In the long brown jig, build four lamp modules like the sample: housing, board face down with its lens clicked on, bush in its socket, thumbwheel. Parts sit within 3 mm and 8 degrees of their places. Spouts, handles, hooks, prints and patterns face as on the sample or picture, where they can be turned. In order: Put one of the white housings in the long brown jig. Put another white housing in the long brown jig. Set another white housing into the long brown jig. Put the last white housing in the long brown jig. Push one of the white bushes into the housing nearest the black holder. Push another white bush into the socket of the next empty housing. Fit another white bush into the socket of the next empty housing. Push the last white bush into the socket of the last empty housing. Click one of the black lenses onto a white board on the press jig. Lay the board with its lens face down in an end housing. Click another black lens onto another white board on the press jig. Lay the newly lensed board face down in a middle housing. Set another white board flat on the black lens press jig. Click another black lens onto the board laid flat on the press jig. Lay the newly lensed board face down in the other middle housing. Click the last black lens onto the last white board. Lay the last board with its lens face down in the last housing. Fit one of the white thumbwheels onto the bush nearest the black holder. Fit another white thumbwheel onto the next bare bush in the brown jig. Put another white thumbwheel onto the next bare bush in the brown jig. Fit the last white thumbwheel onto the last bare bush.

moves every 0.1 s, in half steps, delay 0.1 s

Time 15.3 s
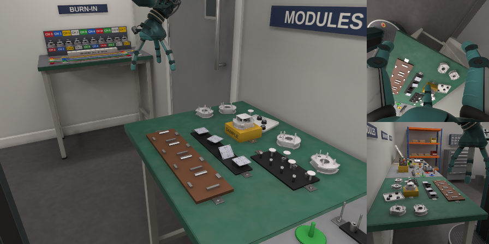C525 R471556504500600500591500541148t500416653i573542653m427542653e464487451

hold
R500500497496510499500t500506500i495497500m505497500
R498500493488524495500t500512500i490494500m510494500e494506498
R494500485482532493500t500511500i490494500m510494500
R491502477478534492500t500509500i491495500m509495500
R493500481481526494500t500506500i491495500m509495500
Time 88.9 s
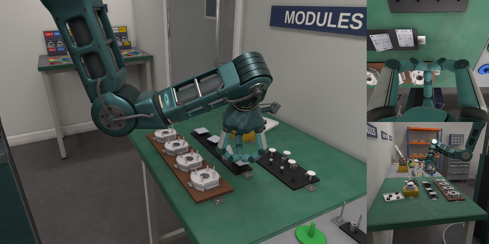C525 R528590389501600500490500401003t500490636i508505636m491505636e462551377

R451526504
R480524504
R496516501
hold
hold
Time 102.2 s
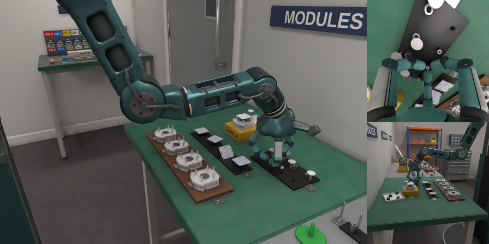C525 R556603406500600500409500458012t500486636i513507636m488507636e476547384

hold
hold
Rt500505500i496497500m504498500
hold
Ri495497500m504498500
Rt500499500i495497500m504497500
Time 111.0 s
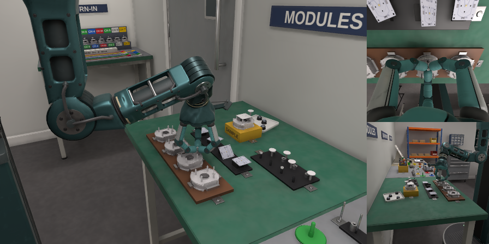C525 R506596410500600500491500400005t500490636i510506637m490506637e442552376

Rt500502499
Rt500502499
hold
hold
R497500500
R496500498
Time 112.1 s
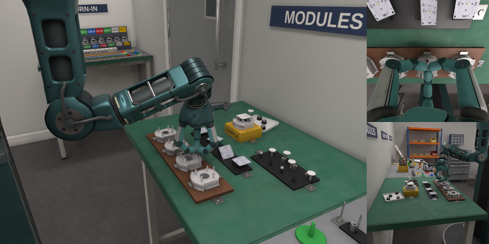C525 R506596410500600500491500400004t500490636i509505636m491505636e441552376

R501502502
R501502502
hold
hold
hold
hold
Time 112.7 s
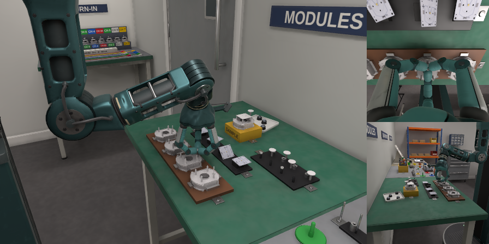C525 R506597410500600500491500400004t500490636i509505636m491505636e442552376

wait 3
R500502500
hold
R500502500
R500502500
hold
hold
Ri498498499m502498499
Rt500501500i499499500m501499500
Rt500499500i501500500m499500500
Rt500498500i501501500m499501500
Rt500498499i502501499m498501499
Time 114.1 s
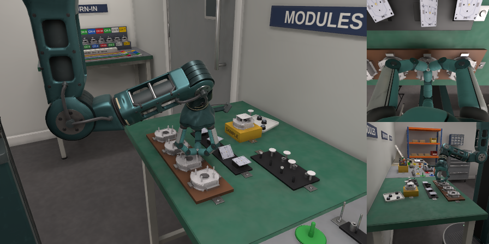C525 R506598410500600500491500400005t500490636i510506637m490506637e442552376

Rt500497500i502501500m498501500
Ri502501500m498501500
Rt500498500m498501500
hold
Rt500499500
hold
R500492500
R500486500
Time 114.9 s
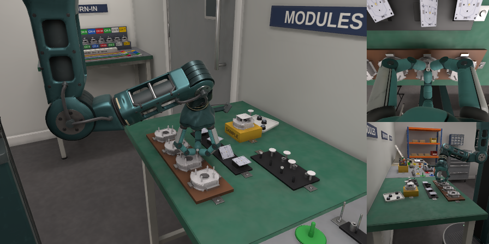C525 R506598410500600500491500400012t500486636i512507636m487507636e442552376

R500482500
R500484500
R500490500
hold
hold
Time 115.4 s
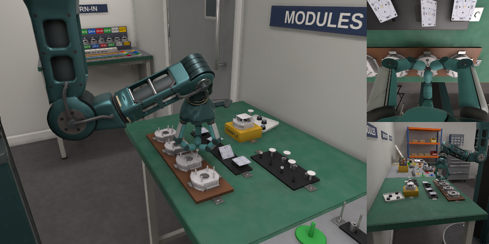C525 R506594410500600500491501400012t500485636i512507636m487507636e442552376

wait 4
R498500501t500505500i496498500m504498500
hold
Rt500505500i496497500m504498500
Rt500504500i496497500m504498500
Rt500504500i496497500m504498500
Rt500504500i496498500m504498500
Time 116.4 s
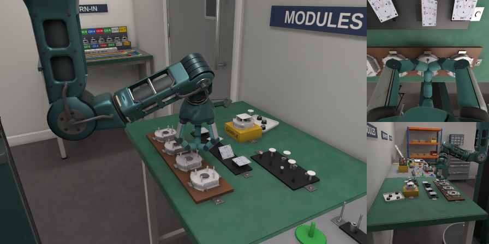C525 R506594410500600500491500400002t500491636i508505637m492505636e442552376

Rt500501499i498499498m502499499
Rt500502498i497498497m503499498
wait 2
R500504500
R500508500
R499512498
R499516498t500502499i497498498
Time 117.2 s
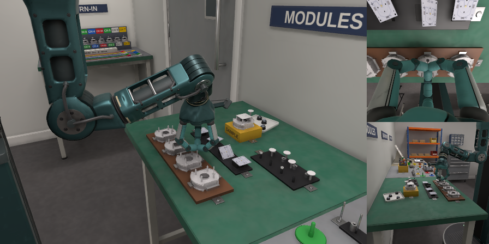C525 R506595410500600501491501400000t500492636i507504637m492504637e442552376

R497522497
R496528498
R496532498
R499534498
hold
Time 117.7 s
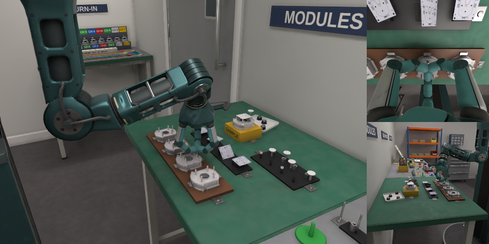C525 R506596410502600501491501400000t500493634i507504634m492505636e441552376

Rt500499503i502501502m499500501
R499528498t500501503
hold
R497528497t500500504i503502503
R496534498m499500501
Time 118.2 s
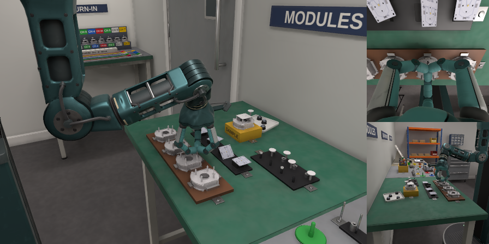C525 R506597410502600502491502400000t500494632i507504633m491505635e441552376

R496540498
R496540498t500495505
Rm501499500
hold
hold
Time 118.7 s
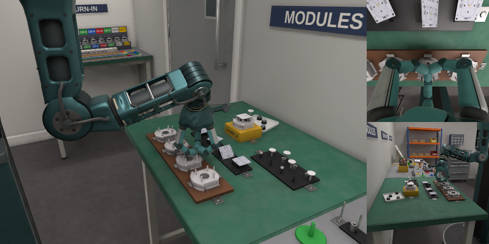C525 R506598410502600502491502400002t500494628i509505630m490506637e441552376

R496536495
R495538494
hold
hold
R493538495
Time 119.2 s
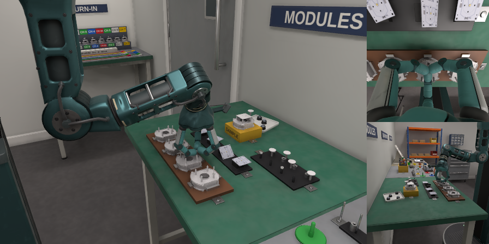C525 R506598410502600502491502400002t500493627i509505629m490506636e441552376

hold
hold
R492538494
hold
R492538494
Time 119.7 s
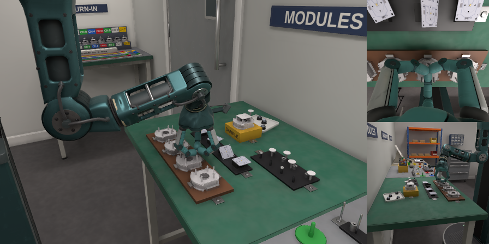C525 R506598410503600502491502400002t500493626i509505630m490506636e441552376

hold
hold
R493520495t500497509i499499505m504498497
R497502497t500498509m505497497
R499496498i498499502
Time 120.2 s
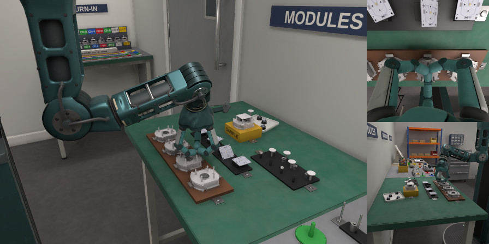C525 R506598410502600501491501400002t500493628i510506633m491505636e441552376

R500494500i498499500m503498498
Rt500494505i501500500m500500498
R500500500t500491505i504502502m496502500
R501498502t500490505
R501496502t500492505
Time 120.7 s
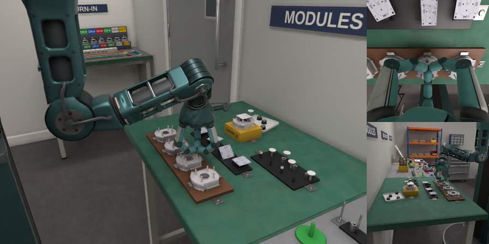C525 R506596410500600501491501400008t500488635i511506636m490506636e442552376

R501490502t500498501
R500488500t500501499
R499490498t500502499
R499494498
R500496500
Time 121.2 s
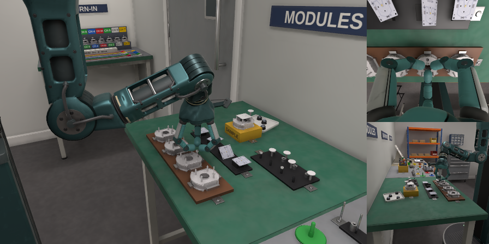C525 R506594410500600500491500400013t500484637i513507637m488507637e442552376

hold
hold
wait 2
R501506502t500505500i495497500m504497500
R501510502
R501508502t500505500m505497500
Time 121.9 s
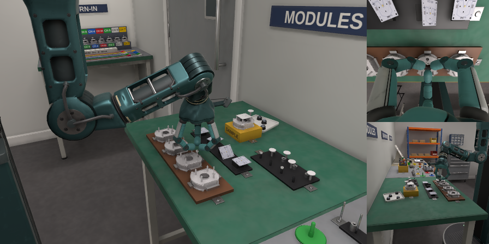C525 R506594410500600500491501400013t500485637i513507637m488507637e442552376

Rt500505500i495497500m505497500
Rt500505500i495497500m505497500
Rt500503499i498499499m502499499
Ri497498497m503498497
Rt500503498i496498497m504498497
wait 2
R500504500
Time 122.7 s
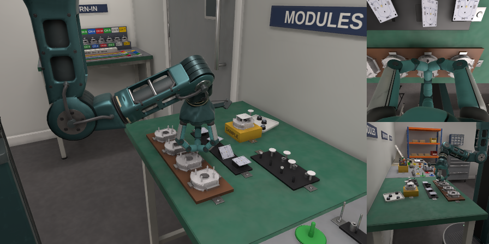C525 R506595410500600500491500400000t500492638i507504638m493504638e442552376

R498508501
R497512500
R499516498
R497520497
R497526497i497498499
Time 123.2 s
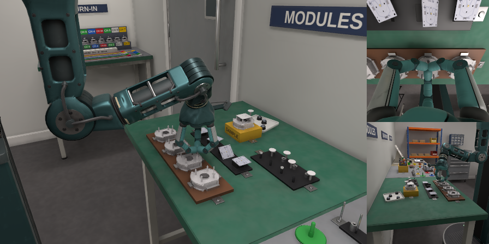C525 R506596410501600501491501400000t500491638i507504637m492504638e442552376

R496528498i498499501
R496530498i497498501
R494528499
hold
R493520501
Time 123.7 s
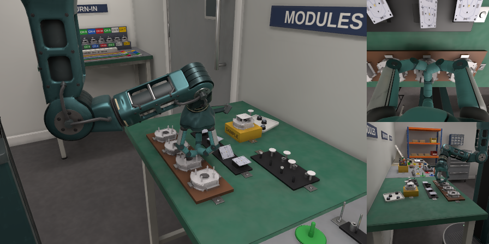C525 R507599410502600501491501400001t500489639i504503631m490506639e441552376

hold
R487514506
R489512506t500504497
R490516503
R490522503t500502499
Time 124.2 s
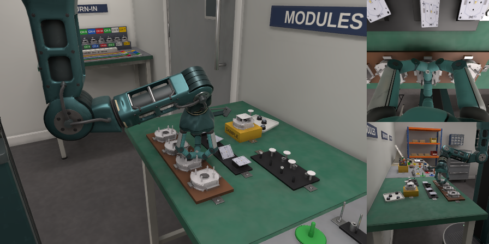C525 R506601410501600501491501400000t500492637i505503636m493504637e441552376

R489526506
R489526506
hold
hold
hold
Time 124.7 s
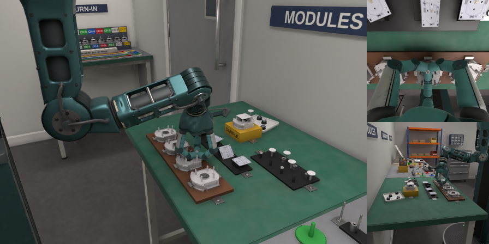C525 R506601410502600501490501400000t500493635i506503635m493504635e441552376

R491528505
hold
hold
hold
R494516502t500501500i499499500m502499500
R498506501t500500501i499500500m501500500
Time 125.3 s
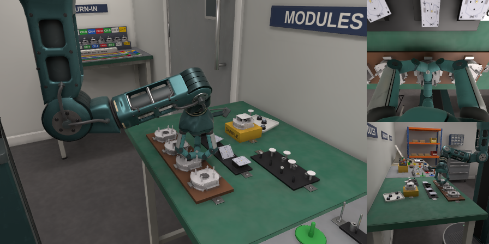C525 R506601410502600501491501400000t500493635i506503635m493504635e441552376

R500502500t500499500i501500500m499501500
R500498500t500498500i502501500m498501500
R500498500t500497500i502501500m498501500
R500498500t500497500i503502500m497501500
R500492500t500495500i504503500m496502500
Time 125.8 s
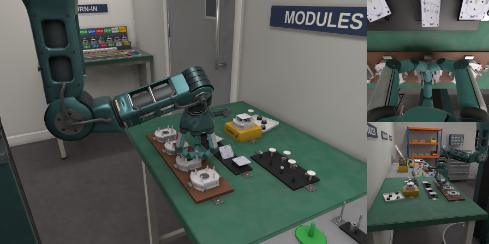C525 R506601410500600500491500400002t500491636i508504635m492505635e441552376

R501484502i504502501m496502501
R501474502t500497501i503502501
R502470499i502501501
R500476497
R500484500
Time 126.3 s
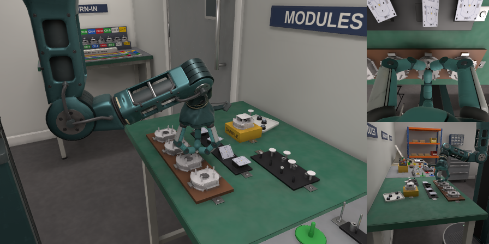C525 R506596410500600500491500400012t500485636i512507636m488507636e442552376

hold
hold
hold
hold
hold
R500502500502500509500
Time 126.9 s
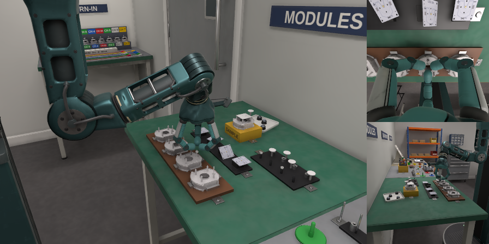C525 R506594410500600500491500400012t500485637i513507636m488507636e442552376

R499504498505500519500
R500508500509500526500
R500512500511500530500
R502514499511500532500
R502512499511500532500
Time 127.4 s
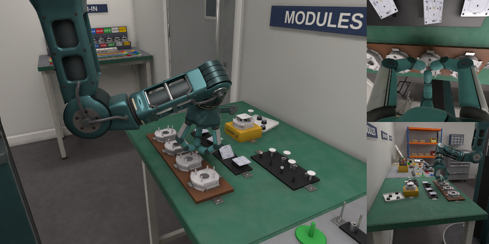C525 R505596411480598507490505401012t500485637i513507636m487507636e450552378

R502510499510500528500
R500510500508500522500
R500508500505500512500
R500506500501500504500
hold
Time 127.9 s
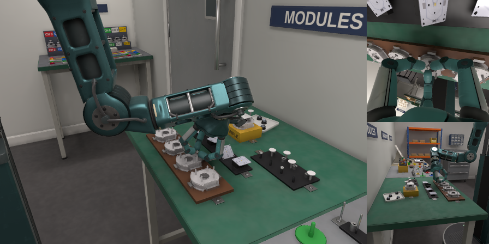C525 R505598411462591514489510401012t500485637i513507636m487507636e459551379

hold
hold
Rt500505500i496498500m504498500
R498502501
Rt500505500i496498500m504498500
Rm504498500
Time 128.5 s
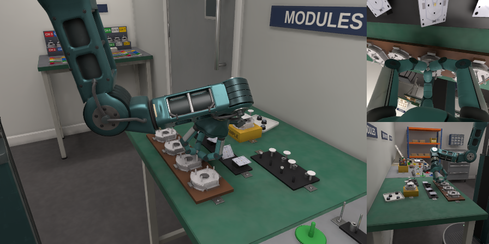C525 R505599411462591514489510401006t500489637i510506636m490506636e460551379

R500500500t500501499i498499499m501499499
Rt500503497i495497496m504498496
Rt500504496i494497495m505497495
hold
Rt500503498m504498497
hold
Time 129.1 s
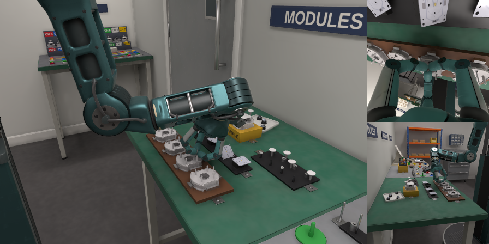C525 R505599411462591514489510401003t500491635i509505636m491505635e460551379

hold
hold
R500500500498500494500
R500500500495500488500
R498502501495500481500
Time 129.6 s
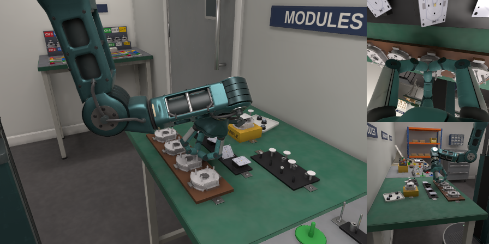C525 R505599411463592513489509401003t500491636i509505636m491505635e459551379

R498502501493500475500
R499502498490500472500
R500500500489500470500
R498500501489500468500
R498500501489500468500
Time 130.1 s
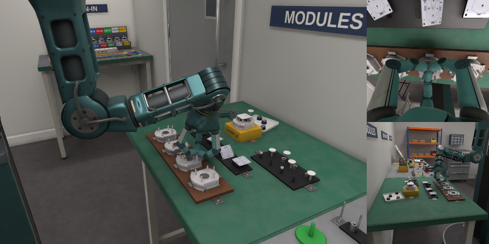C525 R506599411484599506490504401003t500491636i509505635m491505635e449552378

R499500498490500472500
R500500500491500474500
R500500500492500478500
R500500500495500484500
hold
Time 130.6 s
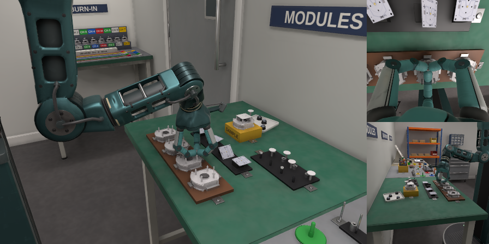C525 R506599410511599496490497400003t500490636i509505635m491505635e437551374

hold
R500500500500500500500
hold
Rt500502499i497498498m503498499
Rt500501499i499499499m501499499
Rt500499500i501500500m499500500
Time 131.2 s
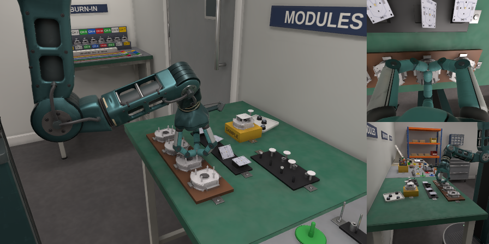C525 R506599410513599496490497401003t500490636i509505635m491505636e436551374

Rt500499500i501501500
Rt500498500i502501500m498501500
Rt500497500i502501500m498501500
hold
Rt500498500
Rm499501500
Rt500499500i501501500
R500498500
R500498500501500504500m499501501
